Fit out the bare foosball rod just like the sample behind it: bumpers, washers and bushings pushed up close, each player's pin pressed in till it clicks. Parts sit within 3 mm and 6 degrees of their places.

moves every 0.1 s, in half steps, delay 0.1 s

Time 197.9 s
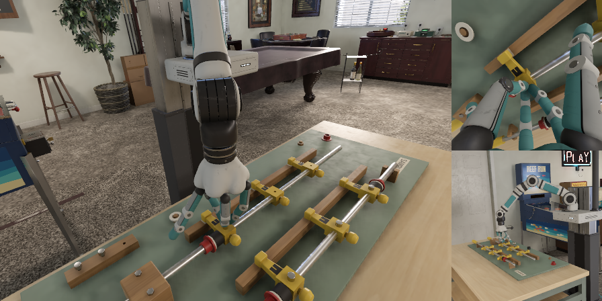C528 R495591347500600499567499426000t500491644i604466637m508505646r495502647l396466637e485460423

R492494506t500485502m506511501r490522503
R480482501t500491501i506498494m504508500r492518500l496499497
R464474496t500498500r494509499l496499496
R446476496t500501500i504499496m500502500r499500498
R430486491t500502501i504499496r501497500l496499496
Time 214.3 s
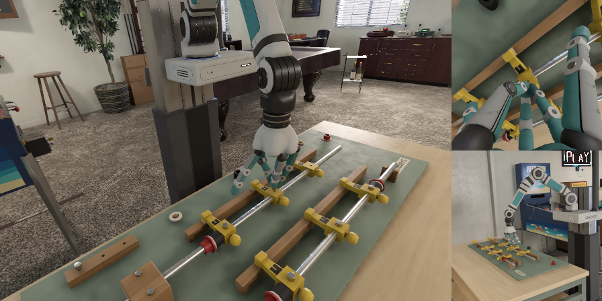C528 R525587376500600500567500426000t500493647i602467638m506505650r494504650l398466637e501446436

R498504504
R498508504t500504497r505496497
R498512504
R498516504
R498520506
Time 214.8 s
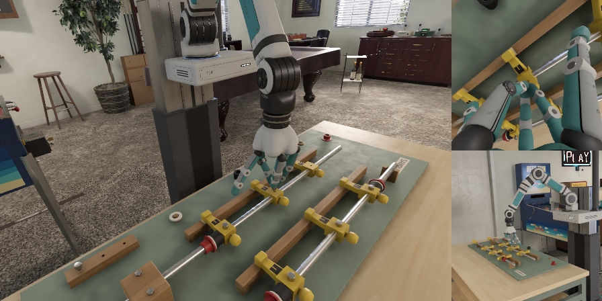C528 R525588376500600500567499426000t500493647i602467638m506503649r494503650l398467638e501447436

R496522506t500504498m496498498
R496524506
R496522504
R496520506
R494520506
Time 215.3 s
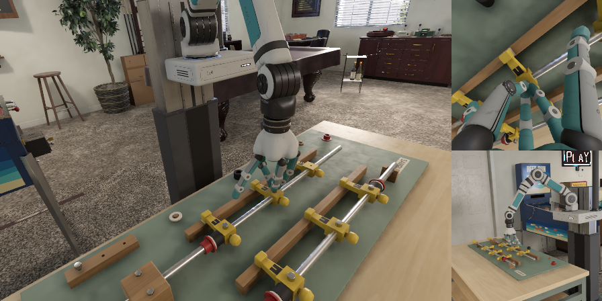C528 R525590375501600500567499426000t500492647i602467638m507503649r495503650l399467638e501448435

Rr504498498
Rt500503497
R494520508
hold
R494518508t500502498i504499497m497499498r503500499l499500500
R494512508t500497500m500503499r500505501l495499497
R490506506t500490500i509497492m507512501r494513500l491497493
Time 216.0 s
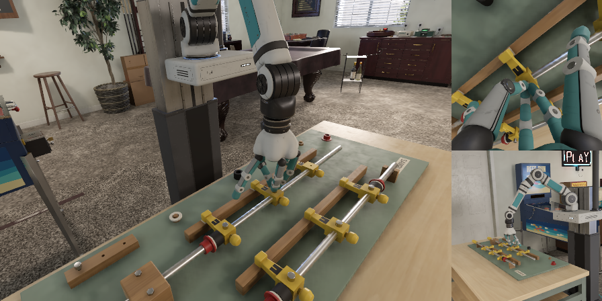C528 R525590375501600499567499426000t500491646i602467638m507503649r495502649l398467638e501448435

R482496501t500488500i506498494m508514500r493514498l492497493
R470486493m505510499r491515498
R455478482t500496500m501506498r494509498l496499496
R437480475m499502499r498503500
R419486466t500501500
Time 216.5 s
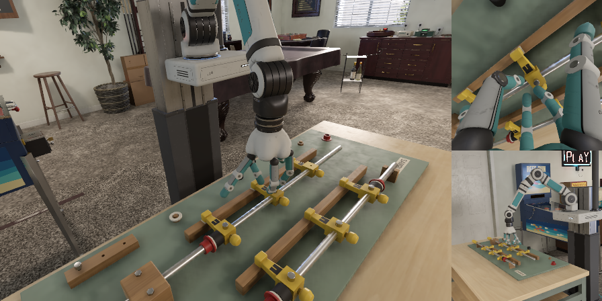C528 R519588374500600500567500426025t500479646i606466636m514515647r488517647l389463630e498447435

R406492460m499500500r501498500
R400496455
R396500455t500501501
R396502455m499499500r501499500
R396502455
